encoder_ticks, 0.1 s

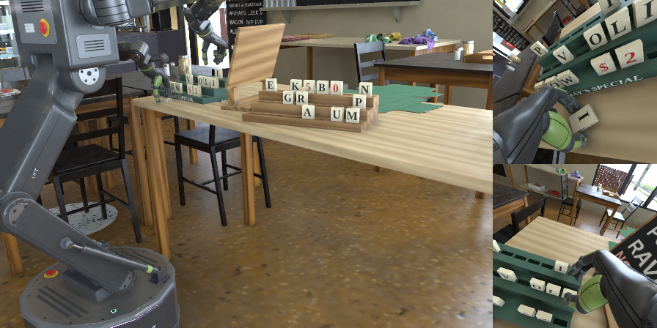R joints 101 24 -112 92 -124 51 -72, 601 -32 936, 10 37 -92, 97 -26 0, 31, tips 15 24 124, 24 70 125, 6 70 125, -10 40 66, -22 39 60. L joints 55 38 -77 109 24 -86 84, 490 150 795, 0 1 -100, -96 -26 0, 46, tips 15 -16 124, 24 -77 125, 7 -77 125, -10 -40 66, -21 -39 60. Torso joints 392. Base. Camera -754 -1311 1127, 73 61 -32, 63 -78 -4
3193,2326,771,3092,642,2632,1228,31,15,24,124,24,70,125,6,70,125,-10,40,66,-22,39,60,2669,2483,1173,3289,2321,1073,3008,46,15,-16,124,24,-77,125,7,-77,125,-10,-40,66,-21,-39,60,392,0,0,2048

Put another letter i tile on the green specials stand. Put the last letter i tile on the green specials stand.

3193,2326,771,3092,642,2632,1228,31,15,23,124,24,70,125,6,70,125,-10,40,66,-21,40,59,2669,2481,1173,3288,2320,1072,3008,40,15,-21,124,24,-72,125,7,-72,125,-10,-40,66,-21,-39,60,392,0,0,2048
